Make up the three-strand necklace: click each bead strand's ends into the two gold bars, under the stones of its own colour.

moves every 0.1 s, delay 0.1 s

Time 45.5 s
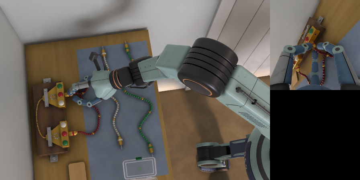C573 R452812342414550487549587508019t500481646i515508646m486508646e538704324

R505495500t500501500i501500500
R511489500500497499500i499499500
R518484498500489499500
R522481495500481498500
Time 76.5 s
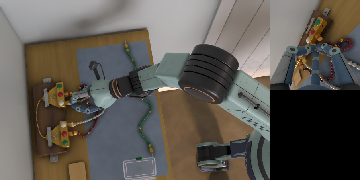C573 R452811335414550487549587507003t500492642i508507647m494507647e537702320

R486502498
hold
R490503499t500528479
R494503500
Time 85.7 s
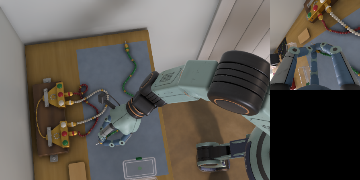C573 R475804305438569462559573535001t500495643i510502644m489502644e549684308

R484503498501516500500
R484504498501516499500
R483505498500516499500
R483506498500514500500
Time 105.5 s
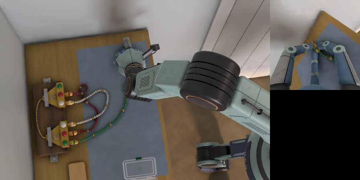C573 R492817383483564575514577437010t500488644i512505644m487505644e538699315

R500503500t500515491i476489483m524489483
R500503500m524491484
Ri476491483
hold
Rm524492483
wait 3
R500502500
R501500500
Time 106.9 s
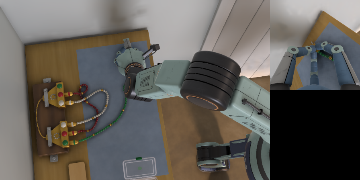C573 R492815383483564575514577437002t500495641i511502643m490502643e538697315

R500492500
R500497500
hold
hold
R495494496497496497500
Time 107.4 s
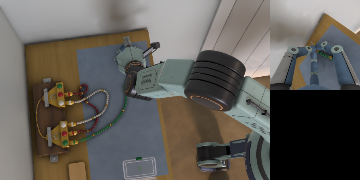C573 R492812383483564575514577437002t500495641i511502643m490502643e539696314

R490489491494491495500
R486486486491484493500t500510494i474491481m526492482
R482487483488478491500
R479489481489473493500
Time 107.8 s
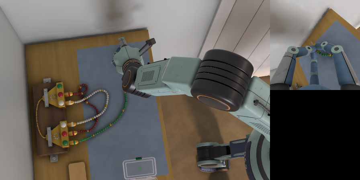C573 R487808378477573564533568434002t500495641i511503643m490502643e545689313

R478492480491471496500m526492481
R477494478492470497500
R476495478493469499500
R477497479495469501500
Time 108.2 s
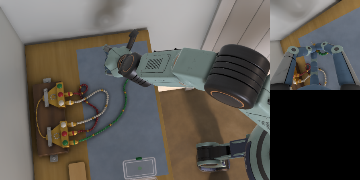C573 R478805370462582543560558445002t500495641i511503643m490502643e549686313

R476498479496469502500m527493481
R475500480497469505500
R475501481498470506500t500509495
R476504482500470508500
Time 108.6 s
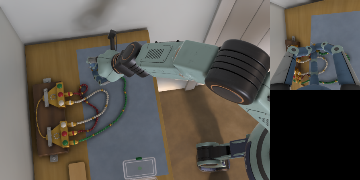C573 R467804360445582516578557474002t500495641i511503643m490502643e549687316

R477506483501472511500i473491480
R480507487501478511500m527493480
R484508491501484509500
R487510494501491506500
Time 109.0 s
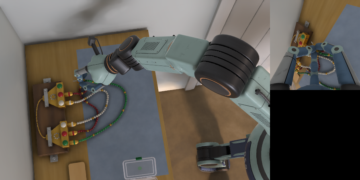C573 R456806351432573491572568509001t500495641i511503643m490503643e543695323

R490510495t500508495
R494506497500499501500
hold
Ri472491479
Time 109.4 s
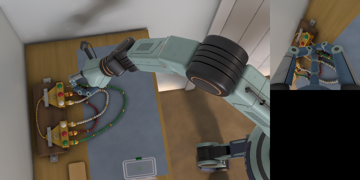C573 R452809349430570487569571513001t500495641i511503643m490503643e541698323

hold
hold
R498501501500499499500t500507496m528493480
R497501502500498499500
R497501501499498500500
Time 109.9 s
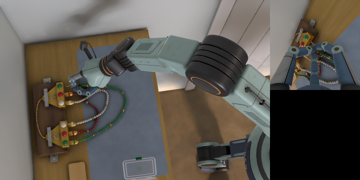C573 R452809350431571487569571514001t500495641i511503643m490503643e541699324

R497500500
R497499500m528493479
R496500499
R495500499i472491478
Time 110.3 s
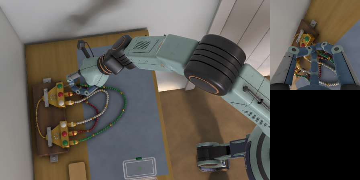C573 R451809350431571485569571514002t500495641i511503643m490503643e540700324

R495500499t500511492i476489482m524490482
R494500499
R494500499
hold
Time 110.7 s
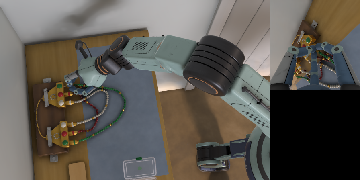C573 R449809349431571485569571514001t500496640i511503643m490503643e540700324

R497500499t500512493i475488482m525489482
hold
hold
Ri474488481m526488481
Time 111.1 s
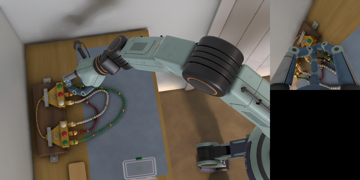C573 R448809349431571485569571514001t500497640i511503644m490503644e540700324

Rt500512493
hold
hold
R499501500t500512492i473487480m527488480
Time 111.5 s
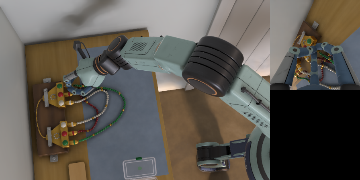C573 R448809349431571485569571514000t500498641i510504644m489503644e540700324

hold
hold
hold
hold
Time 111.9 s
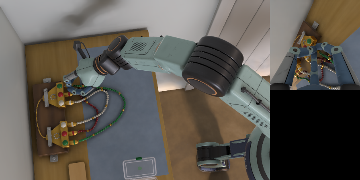C573 R448809349431571485569571514000t500498641i510504644m489502644e540700324

hold
R500501500t500512492i473486479
Rt500507495i478489484m523491484
R501500500t500496502i491497495m509498495
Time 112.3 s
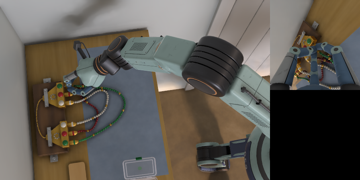C573 R448809349431571485569571514000t500498641i510504644m489502645e540700324

R502501500t500485505i504504501m497506501
R504502500500500503500t500484505i507506502m494507502
R507502501499501507500t500488504i507507503m493509503
R508504501498502511500t500495502i506506503m493508503
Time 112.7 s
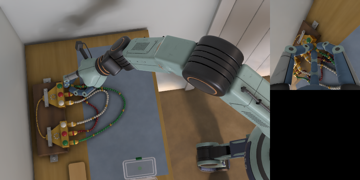C573 R450810349427567485566574513017t500483646i515508646m486505645e540700325

R508506501498503514500i502502501m494508503
R507507501498503513500m494508502
R505507501499503511500t500505500i494496499m501503502
R501504500499502507500m503498500
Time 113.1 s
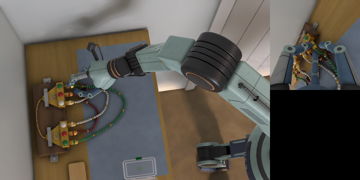C573 R452811350417553486553585509024t500481647i517511647m483512647e539703327

Rt500505500m505496500
R499500500t500500499i495497500m505495499
Rt500499500m505496500
R498501499i496497500m505497500
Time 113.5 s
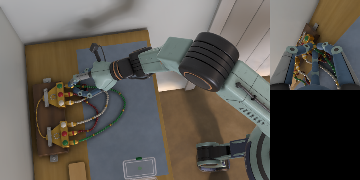C573 R452812350414550487549587507011t500485646i510506647m489507647e539705328

Ri495497500m505497500
R498500500i497498500m506496500
R497500500i499500499m507496499
R494500499t500509496i487493492m513493492
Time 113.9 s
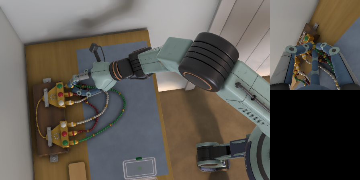C573 R452812349414550487549587507010t500484647i510505648m490506649e538705328

R491499499t500525486i469482475m530482474
R490499499t500535474i457476455m541476453
R488499498t500537471i456474448m543474446
R486499498t500535472m543474447
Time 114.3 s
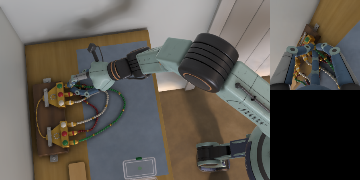C573 R450812349414550487550587507005t500490644i508507647m492507648e538706328

R484500498t500532474
R486502498t500529477
hold
hold
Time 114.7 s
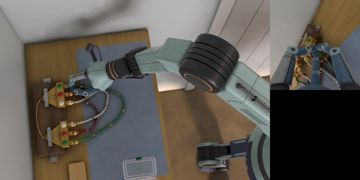C573 R449811349415550486549587508003t500493642i508508647m492508648e538706327

R492503498
R496503499
R500503499
R503504500
R503504500
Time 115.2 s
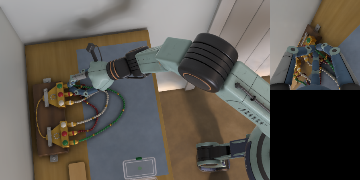C573 R450811349414549486549587508003t500493642i508507647m492507648e538705328

hold
hold
hold
R501503500500500498500
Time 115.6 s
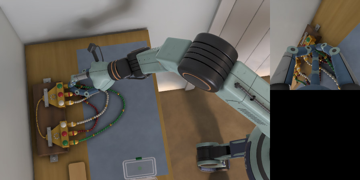C573 R450811349414549486548587508002t500493642i508506647m492506648e538705328

hold
hold
R498503499
R495503499
R492503498
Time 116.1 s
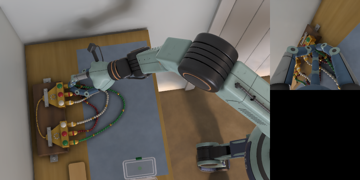C573 R450811349414549486548587508002t500493642i508506647m492506648e538705328

R490503498
R488503498
R486503498
R485503498
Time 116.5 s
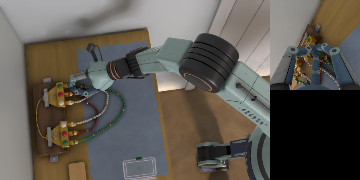C573 R450811349414549486549587508003t500494641i508507647m492507648e538706328

R486503498
R490504498
R494504498
R497504499
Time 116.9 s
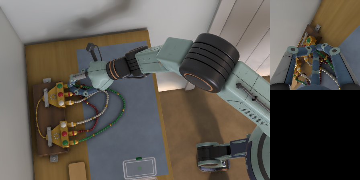C573 R450811349414550486549587508002t500494641i508507647m492507648e538705328

R500504499
R500504499
hold
hold
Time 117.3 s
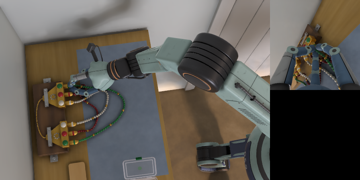C573 R450811349414549486549587508002t500493642i508506647m492507648e538705328

Rt500526481i460475455m540475453
R498503499t500512493i476484479m525484477
Rt500494502i500498496m500498495
R497503499t500487505i510504500m490504499
Rt500485506i511505500m489505499
R500501499t500485505i512506501m487505500
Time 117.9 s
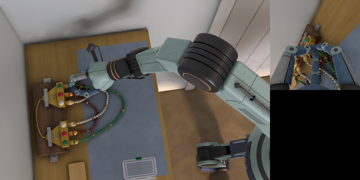C573 R450812349414550486549587508013t500485645i513507646m490508645e538706328

R504497500t500482501i516509500m476511500
R508492501500500499500t500484499i515509500m472513499
R517480502501500497500t500489499m474511499
R527469503501500496500m481507499
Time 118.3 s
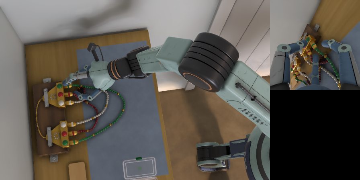C573 R452810350415551486550586508057t500464647i530517646m467520645e541701327

R532465504500500497500t500499500m498500501
R532467505500500497500m508496502
R532468505500500497500m511495502
R533468505500500497500
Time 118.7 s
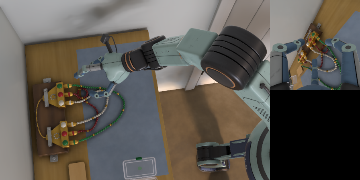C573 R466795352417555487554584509065t500462647i533519646m461521646e553686323

R532470505
R528474505
R522479504500499499500m501500500
R515486502
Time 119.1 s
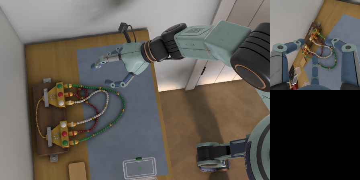C573 R479782354419557488556582509061t500462647i533519646m466519647e564676319

R508493501
hold
hold
hold
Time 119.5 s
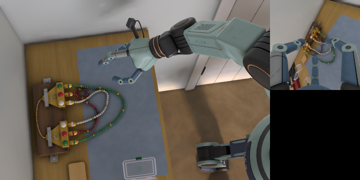C573 R482780354419557487557582509061t500462647i533519646m467519647e566675319

hold
hold
hold
hold
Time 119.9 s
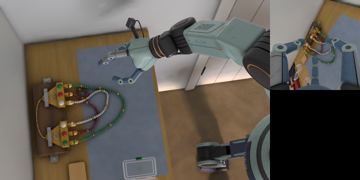C573 R482780354419557487557582509061t500462647i533519646m467519647e566675319

hold
hold
hold
hold
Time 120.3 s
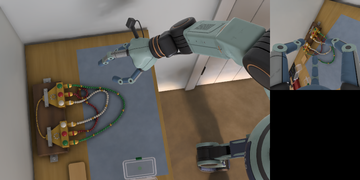C573 R482780354419557487557582509061t500462647i533519646m467519647e566675319

done
